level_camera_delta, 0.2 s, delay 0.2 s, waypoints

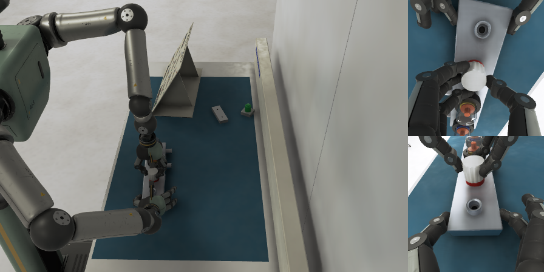R -199 1162 998, -7 50 87, 100 0 8, 73, tips 0 -48 145, 23 77 145, 0 42 146, -23 77 145. L -209 1122 1085, 0 100 2, -99 0 -15, 33, tips 0 22 144, 23 -18 145, 0 -28 147, -23 -9 142. Base. Camera 2095, -1 66 75, 100 1 0

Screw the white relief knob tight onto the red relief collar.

R499500501500498500488t500499500i500500500m500500501r500500500 L502500497499502500488t500501500i500499500m500499500r500499499 B500500500
